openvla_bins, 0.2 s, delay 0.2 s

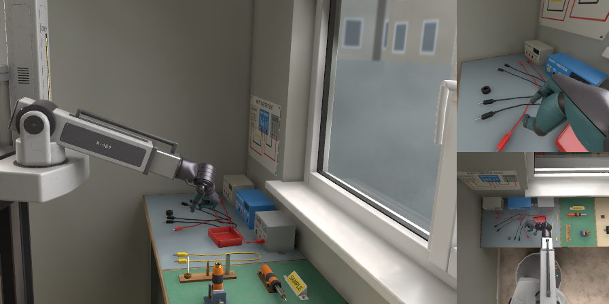R -116 209 1781, -47 75 46, 60 -12 79, 11, tips 15 26 122, 15 69 123, 7 36 87, -8 32 78, -18 32 70. Base. Camera 678, 4 -98 -22

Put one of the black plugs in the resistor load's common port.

113 131 138 131 98 121 31 128 128 128 128 128 128 128 128 128 128 128 128 128 128 128 128 128 128
